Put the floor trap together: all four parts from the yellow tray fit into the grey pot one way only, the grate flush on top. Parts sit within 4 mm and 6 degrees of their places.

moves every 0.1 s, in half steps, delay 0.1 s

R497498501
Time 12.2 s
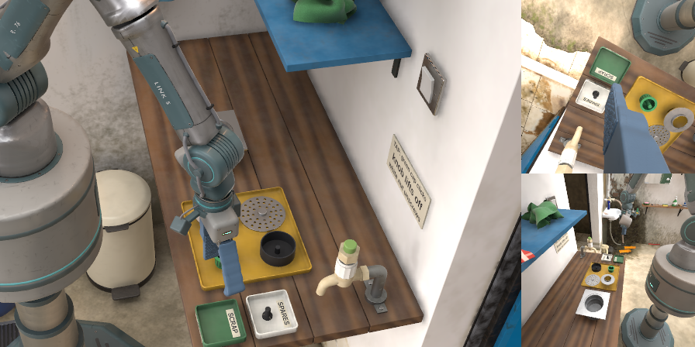C545 R492774472500600500458500591090e439636502

R497502501
R497514501e503518499
R497528501e500534500
R497542501e503544499
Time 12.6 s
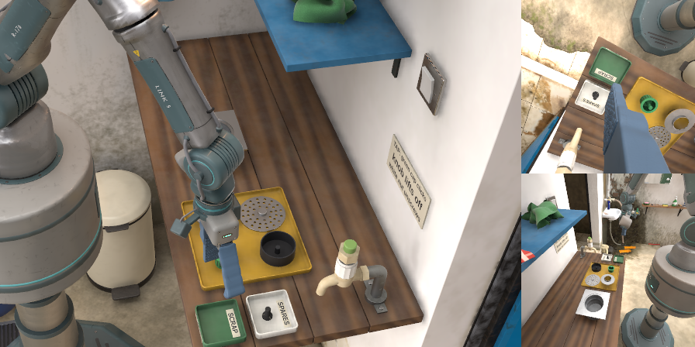C545 R492777472499600500458500591090e440637502

R497548501e508546496
R497546501e508546496
R497538501e503542499
R497536501e500540500
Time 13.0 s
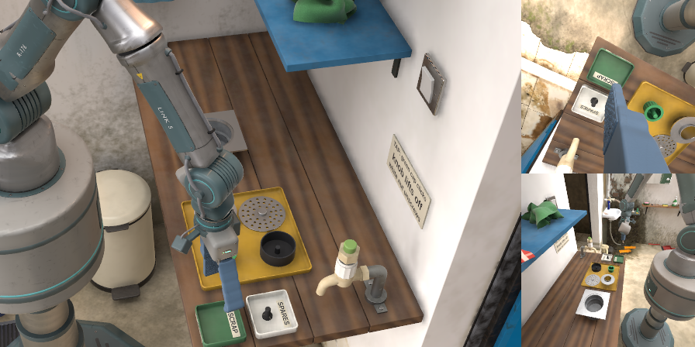C545 R492788472499600500458500591090e441647501

R496536501e500542500
R496538501e500542500
R497536501e500542500
R497526501e495538502
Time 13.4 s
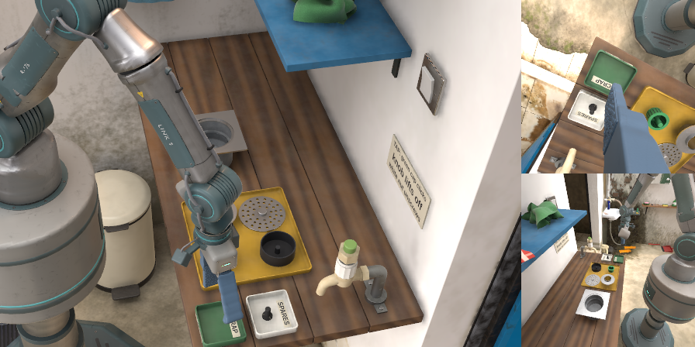C545 R492795472499600500458500591090e440656501

R497512501e495522502
hold
hold
hold
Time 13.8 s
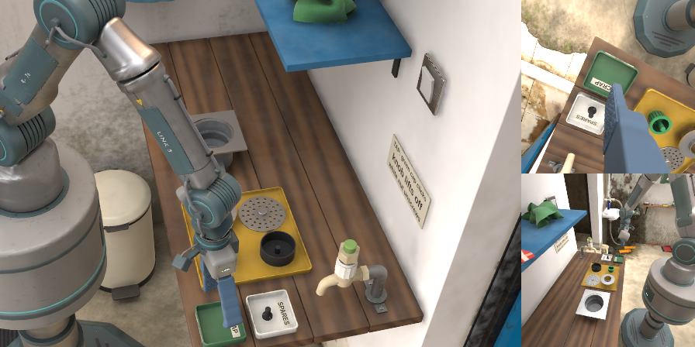C545 R492799472499600500458500591090e439661502

hold
R508500518500494500460
R518502538500488500460
R530506558500480500460
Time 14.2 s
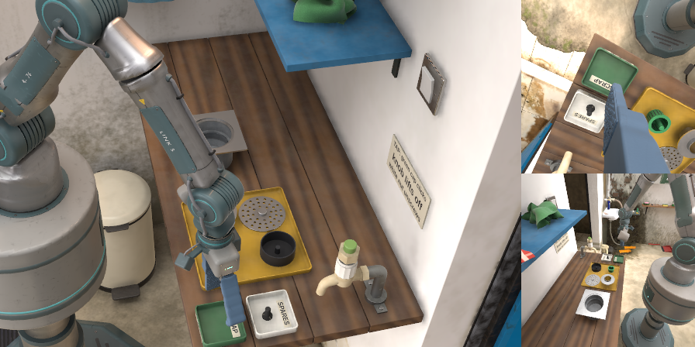C545 R492799474499600500456499590090e440661503

R538508571501472498460
R541510581501468498463
R544512586500468500500
R546512586500466500500
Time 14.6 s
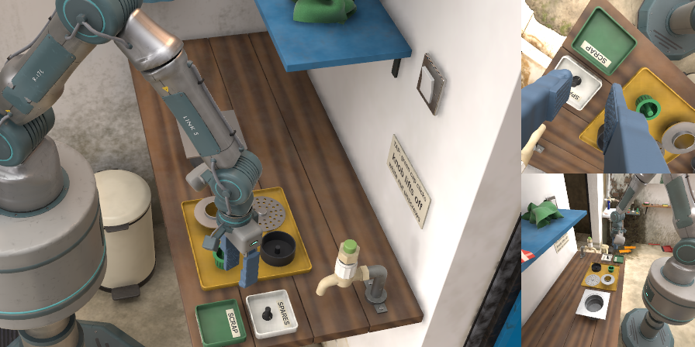C545 R502802491499600500437500578029e445662509

R546510585501466498500
R544514584501466498500
R544518584503466499500
R543528581503466499500
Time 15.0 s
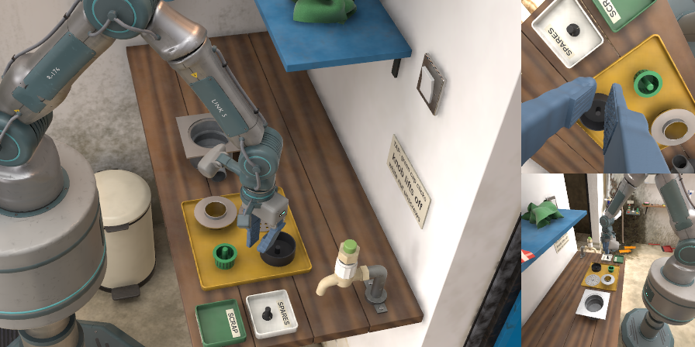C545 R513806509499600499419500559015e453666518

R541536576501468498500
R532544560501472498500
R521548542501476498500
R509544522503486499500
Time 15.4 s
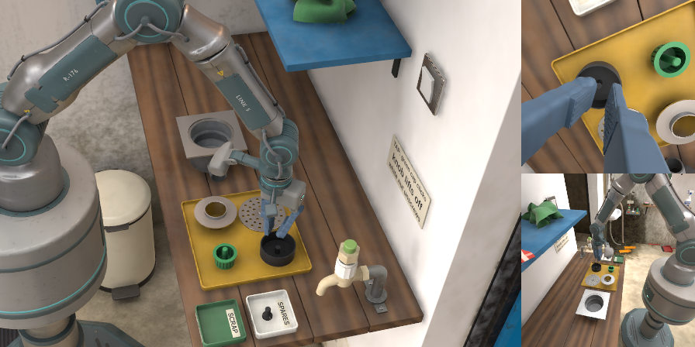C545 R522815524500600499408500539015e462673526

R503534510503494499500
R497518501501498498500
hold
hold
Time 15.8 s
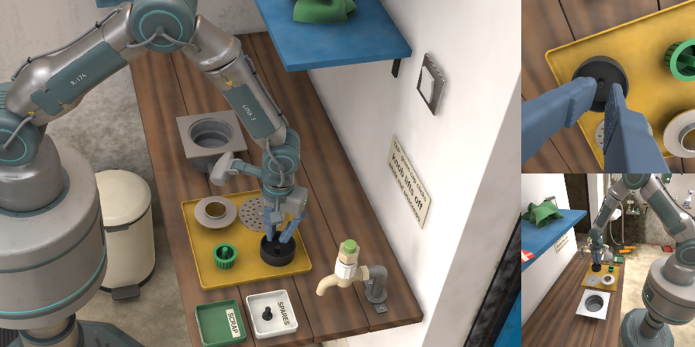C545 R523821526500600500406500534015e467678527

R497498501500500500500
hold
R501506503
R502516505
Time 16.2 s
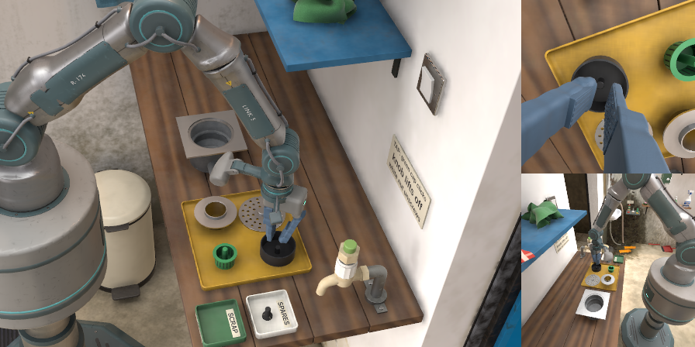C545 R523821526500600500406500534015e467678527

R502520505
R502520505
R501522503
R499526502
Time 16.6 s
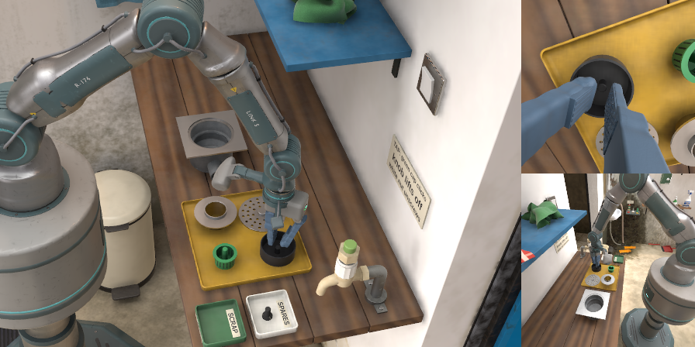C545 R524827527500600500406500534015e470682528

R497528501
R496526501
R498520499
R498516499
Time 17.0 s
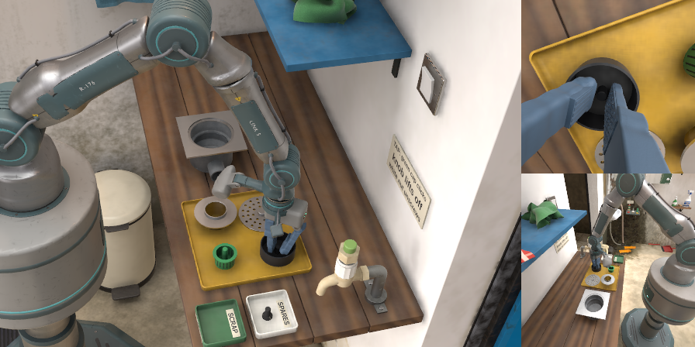C545 R524833527500600500406500534015e474686528

R499510502
R499504502
hold
R498498499
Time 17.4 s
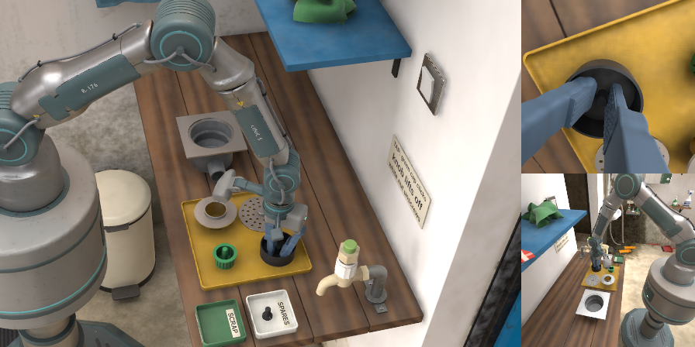C545 R524835527500600500406500534015e475688528

R498498499500500500485
hold
hold
hold
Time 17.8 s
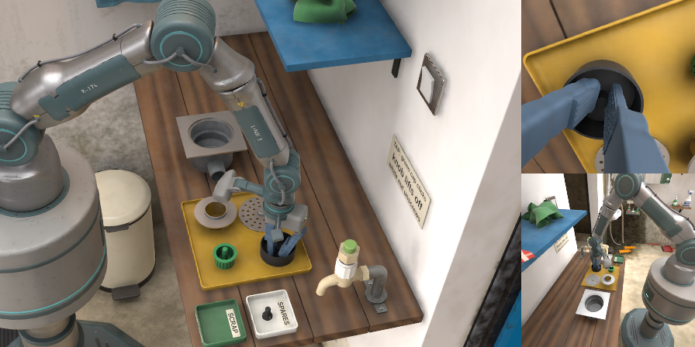C545 R524835527500600500406500534011e475688528

hold
hold
R497480501
R497460501
R495436502
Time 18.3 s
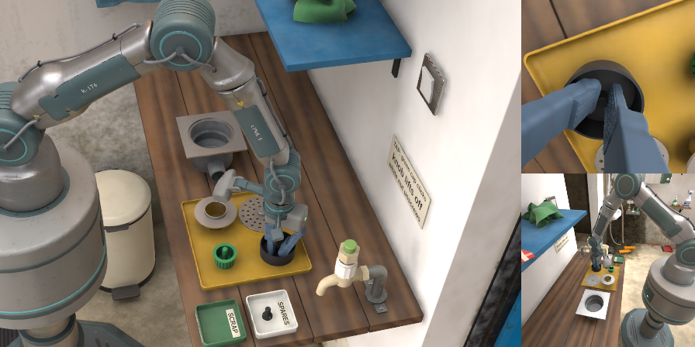C545 R524834527500600500406500534010e475687528

R492422510
R480424533
R466438560
R457458578
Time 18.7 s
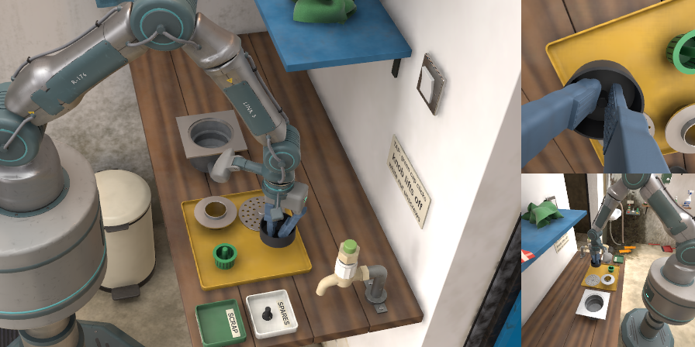C545 R522819530500600500406500534010e466677530

R452474587
R449484588
R449484588
R449482588
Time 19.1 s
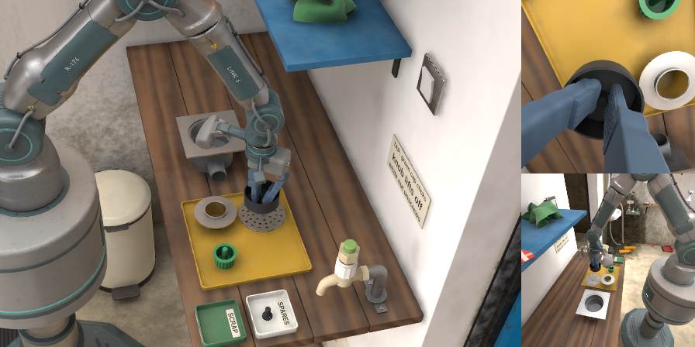C545 R513813548500600499406501534010e458670540

R449484590
R451486591
R451488589
R449492588
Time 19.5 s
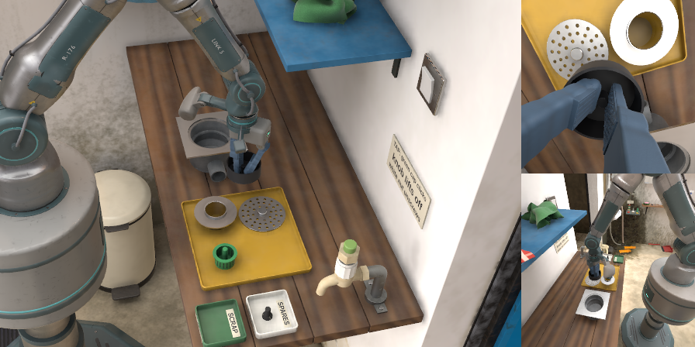C545 R502810568501600499406501534010e451666550

R449496590
R451498591
R452498587
R455500579
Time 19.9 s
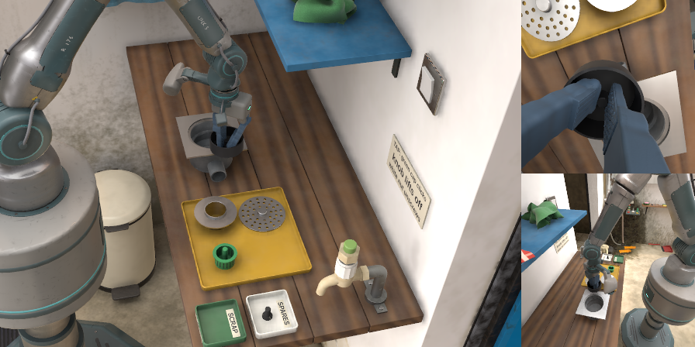C545 R492809587501600499406501534010e445665560

R461504567
R474512548
R485516531
R493510513
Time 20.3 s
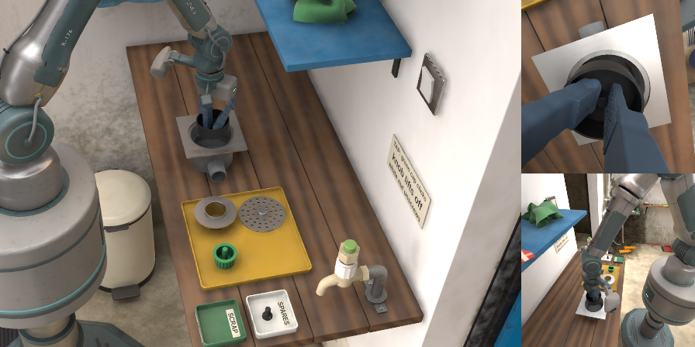C545 R484810602501600499406501534010e441667569

hold
R499496497
hold
hold
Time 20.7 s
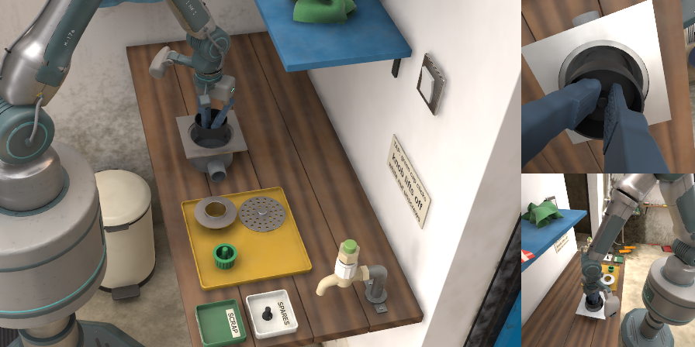C545 R483812604500600500406500534010e442668570

hold
R499496497
hold
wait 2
R498510495
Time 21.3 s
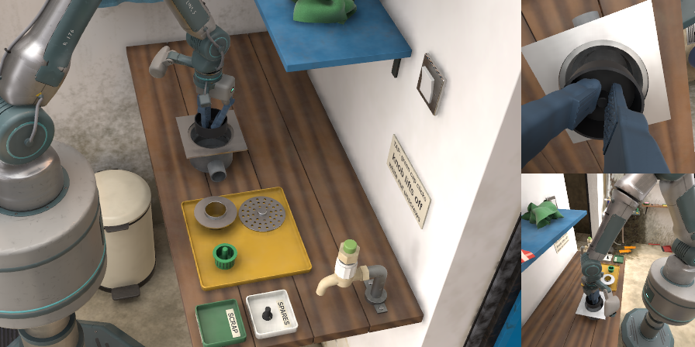C545 R483812604500600500406500534010e442668570

R498524493
R498540495
R499550497
R498554499
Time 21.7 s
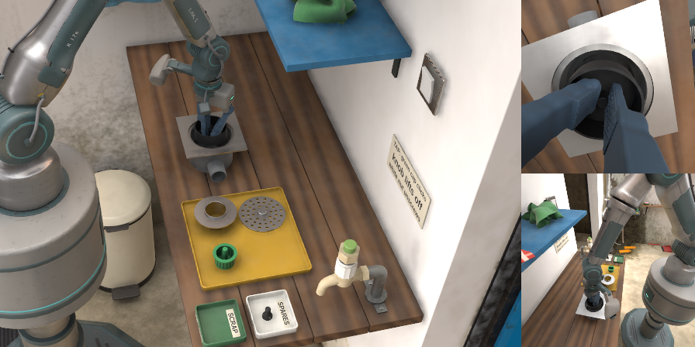C545 R483819603500600500406500534010e444671572

R499552497
R499546497
R499538497
R499528497
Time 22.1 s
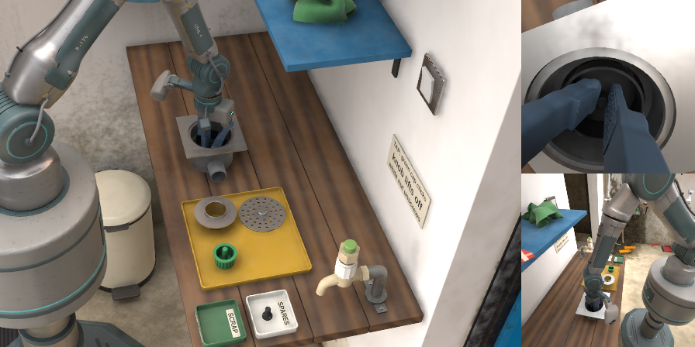C545 R483829603500600499406500534010e450679577

R499518497
R499512497
R498510499500500500510
R498504499500500500503
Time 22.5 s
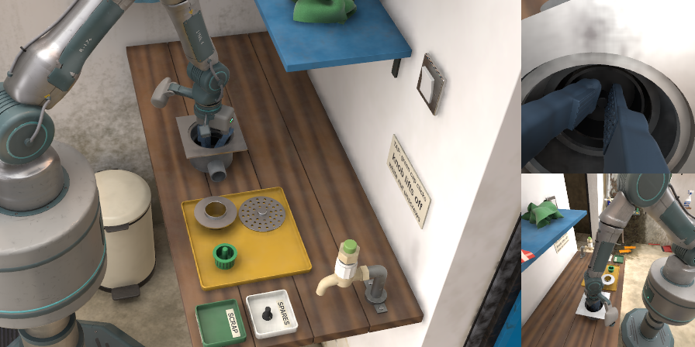C545 R483835603500600500406500534010e453682579

hold
hold
hold
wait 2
R498474499
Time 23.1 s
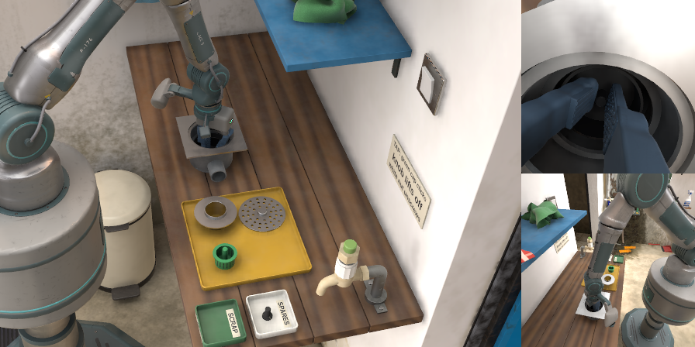C545 R483835604500600500406500534014e453683580

R496448499
R497422497
R498406493500498500540
R500402481500492500540
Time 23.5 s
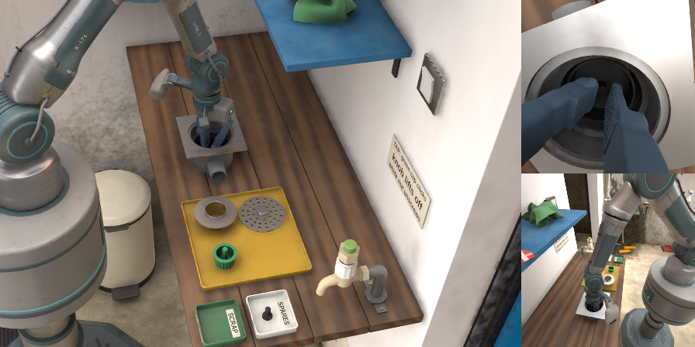C545 R482826604500600500406500534014e448676576

R499412461499484502540
R500444434501474504526
R501476409500466506500
R501496396498462506500
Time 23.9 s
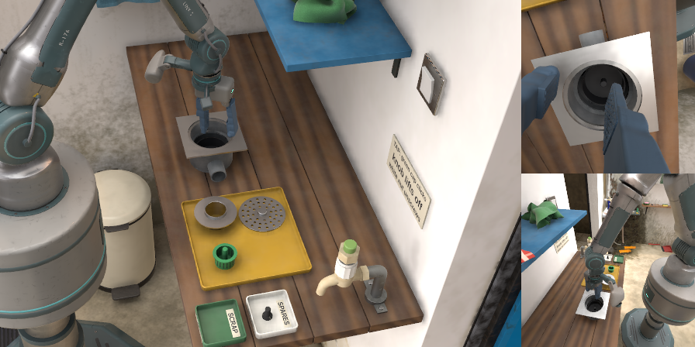C545 R482808596499600500403499522054e440664564

R501504396499464504500
R500508398499464504500
R498512397497462503500
R498516397497462503500
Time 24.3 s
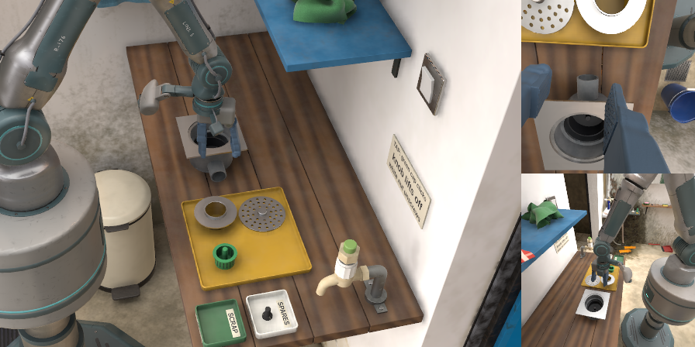C545 R483808574496600500400496494061e442661553

R500520400497464503500
R499528408497466503500
R500536423497470503500
R499538449497480503500
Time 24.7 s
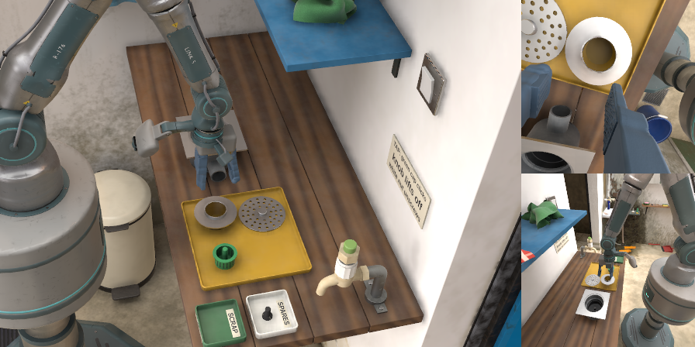C545 R483813552493600498406493467061e447662543

R499536474497490501500
R499522491498496499500
hold
hold
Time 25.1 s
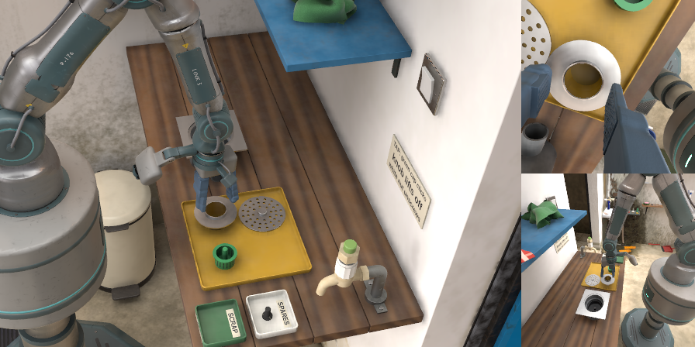C545 R483820545492600497410491458061e454667541

hold
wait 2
R497498501
hold
R496498501
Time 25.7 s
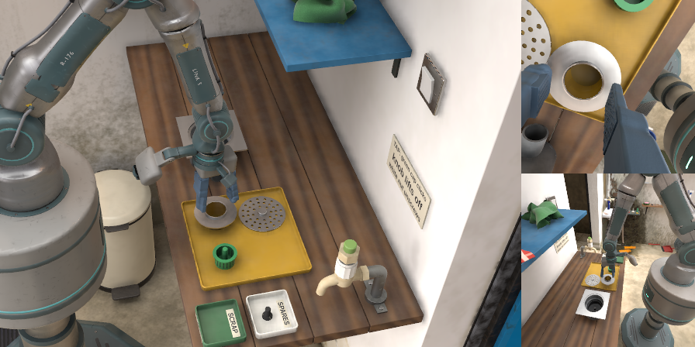C545 R483820545492600496410491458061e454667541

hold
hold
hold
R500510500
R502520501
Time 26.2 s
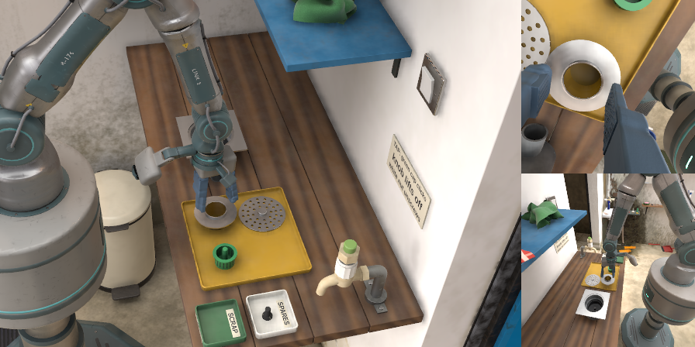C545 R483820545492600496410491458061e454667541

R502522501
R500518500
R498514499
R500510500
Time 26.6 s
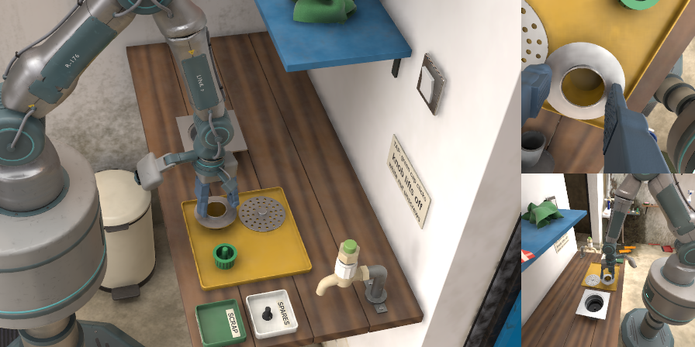C545 R483824545492600496410491458061e458670542

R501506503
R499504502
hold
R498498499
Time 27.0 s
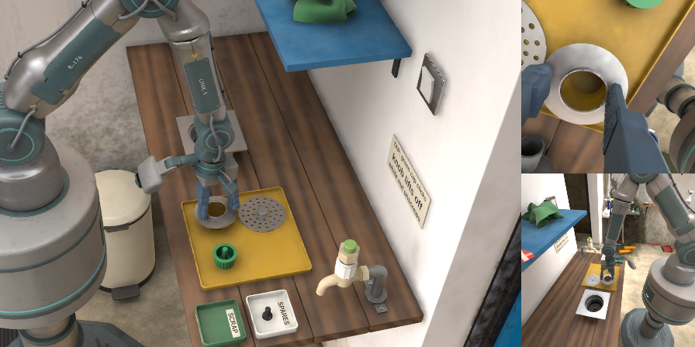C545 R484827546492600496410491458061e460672542

R498498499500500500479
hold
hold
hold
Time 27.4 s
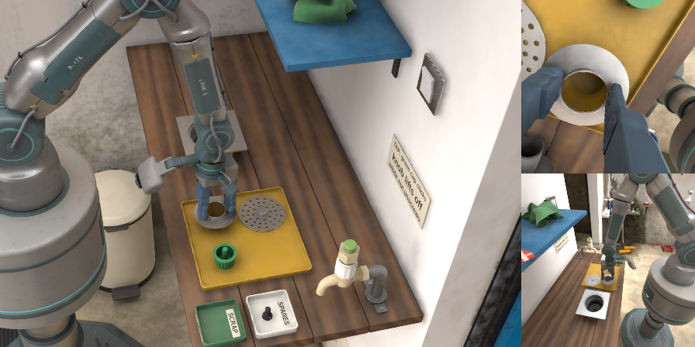C545 R484827546492600496410491458050e460672542

hold
hold
R497480501
R499458504
R497436514
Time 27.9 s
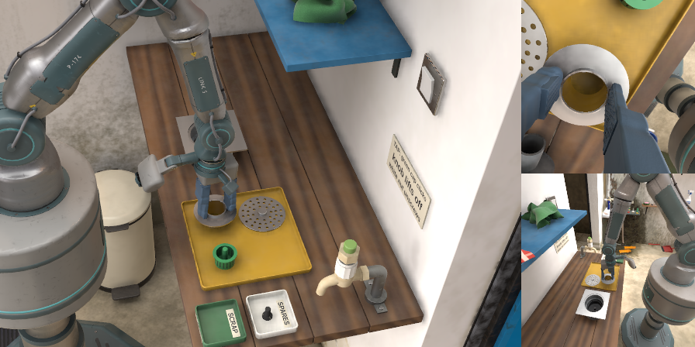C545 R484825546492600496410491458050e459671542

R495422526
R492420546
R489426566
R489440583
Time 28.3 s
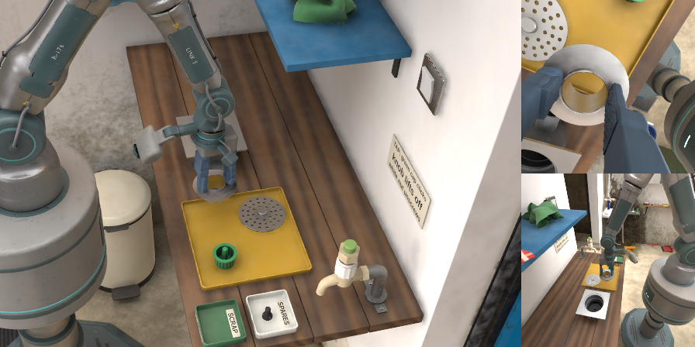C545 R483809553492600496410491458050e446661543

R488456591
R488474598
R487488602
R487496602
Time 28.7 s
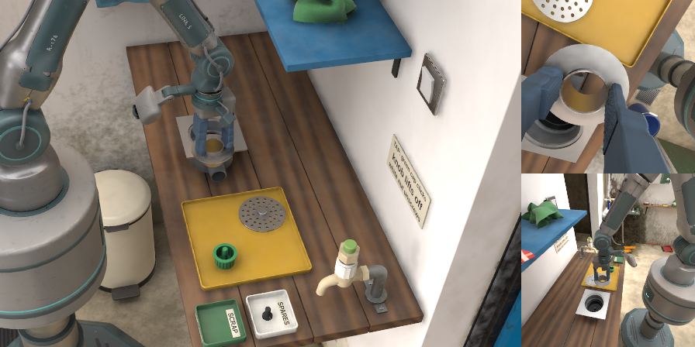C545 R481801571492600495410491458050e437658551

R488500600
R488504591
R489510577
R494518553
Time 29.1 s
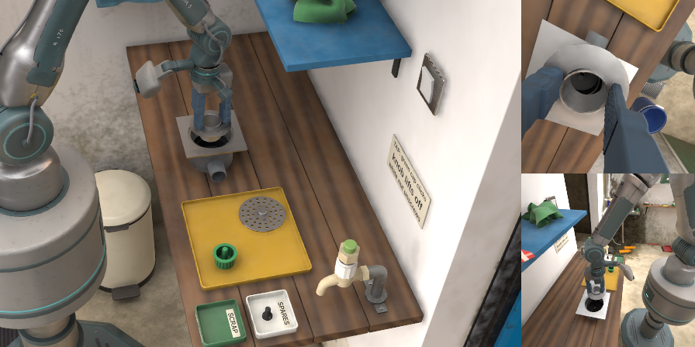C545 R479801594492600495410491458050e436661561

R496524528
R499516510
R499504502
hold
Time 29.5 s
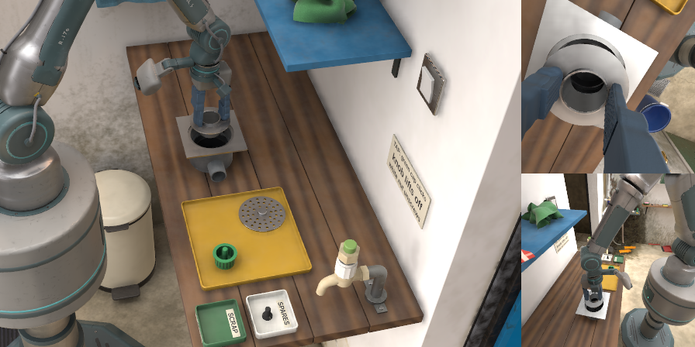C545 R478805601492600496410491458050e438664567

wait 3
R499496496
hold
hold
R499498497
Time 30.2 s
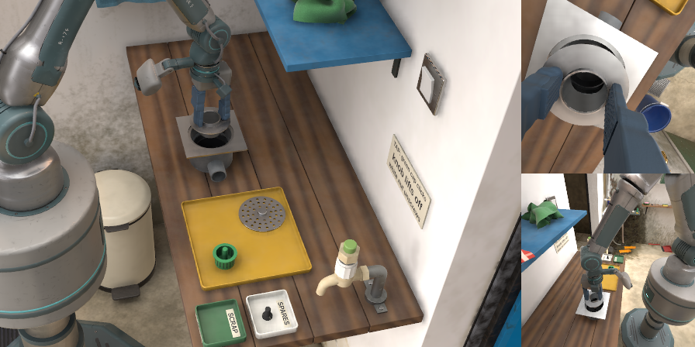C545 R478805600492600496410491458050e438664567

hold
R499500497
R500510500
R502524501
R502534501
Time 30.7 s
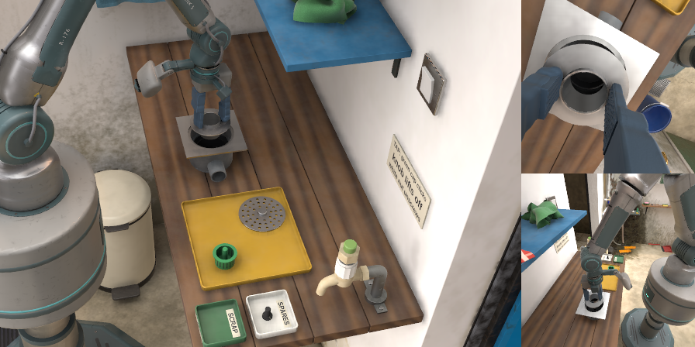C545 R478807600492600496410491458050e439665567

R500536500
R498532499
R497530497
R497530497
